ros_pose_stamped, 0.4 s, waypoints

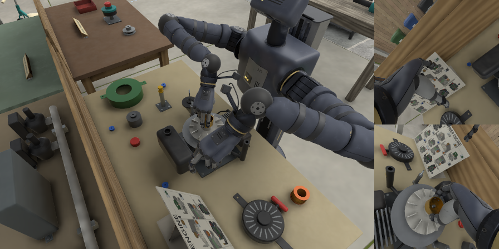R 392 68 950, 0 0 -100, 68 73 0, 43, tips 12 18 124, 24 76 125, 6 77 125, -10 40 58, -21 40 53. L 520 301 1073, 0 0 -100, -100 3 0, 96, tips 15 12 123, 23 -106 124, 6 -106 125, -10 -40 66, -21 -39 60. Base. Camera 713 588 1639, -26 -59 -76, -89 45 -4
right_pose: {position: {x: 0.3922, y: 0.0677, z: 0.9502}, orientation: {x: -0.367, y: -0.930, z: 0.001, w: 0.000}}
right_gripper: {position: 0.0433}
right_thumb: {thumb_x: 0.0120, thumb_y: 0.0180, thumb_z: 0.1243}
right_index: {index_x: 0.0245, index_y: 0.0758, index_z: 0.1250}
right_middle: {middle_x: 0.0063, middle_y: 0.0768, middle_z: 0.1248}
right_ring: {ring_x: -0.0095, ring_y: 0.0403, ring_z: 0.0582}
right_little: {little_x: -0.0212, little_y: 0.0399, little_z: 0.0530}
left_pose: {position: {x: 0.5201, y: 0.3005, z: 1.0733}, orientation: {x: -0.696, y: 0.718, z: -0.001, w: 0.001}}
left_gripper: {position: 0.0960}
left_thumb: {thumb_x: 0.0151, thumb_y: 0.0123, thumb_z: 0.1230}
left_index: {index_x: 0.0232, index_y: -0.1056, index_z: 0.1243}
left_middle: {middle_x: 0.0059, middle_y: -0.1062, middle_z: 0.1253}
left_ring: {ring_x: -0.0102, ring_y: -0.0398, ring_z: 0.0662}
left_little: {little_x: -0.0211, little_y: -0.0391, little_z: 0.0599}
base: {forward: 0.0000, left: 0.0000, turn_left: 0.000}

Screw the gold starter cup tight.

right_pose: {position: {x: 0.3926, y: 0.0683, z: 0.9501}, orientation: {x: -0.476, y: -0.880, z: 0.000, w: 0.001}}
right_gripper: {position: 0.0283}
right_thumb: {thumb_x: 0.0198, thumb_y: 0.0571, thumb_z: 0.1103}
right_index: {index_x: 0.0217, index_y: 0.0560, index_z: 0.1202}
right_middle: {middle_x: 0.0058, middle_y: 0.0570, middle_z: 0.1187}
right_ring: {ring_x: -0.0105, ring_y: 0.0421, ring_z: 0.0565}
right_little: {little_x: -0.0214, little_y: 0.0414, little_z: 0.0515}
left_pose: {position: {x: 0.5205, y: 0.3002, z: 1.0732}, orientation: {x: -0.696, y: 0.718, z: -0.001, w: 0.001}}
left_thumb: {thumb_x: 0.0151, thumb_y: 0.0120, thumb_z: 0.1231}
left_index: {index_x: 0.0226, index_y: -0.1057, index_z: 0.1242}
left_middle: {middle_x: 0.0055, middle_y: -0.1062, middle_z: 0.1253}
left_ring: {ring_x: -0.0102, ring_y: -0.0399, ring_z: 0.0656}
left_little: {little_x: -0.0207, little_y: -0.0391, little_z: 0.0597}
